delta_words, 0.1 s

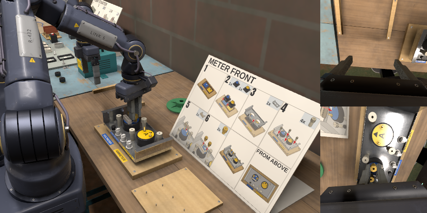R -83 503 847, 0 100 0, -67 0 -74, 16. L -257 443 1032, 0 100 0, 53 0 -85, 110. Base. Camera 595, 0 49 87, 100 0 0

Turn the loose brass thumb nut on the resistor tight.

R left 2 down 1 away 1 cw 29 close 16 L right 0 B500500500
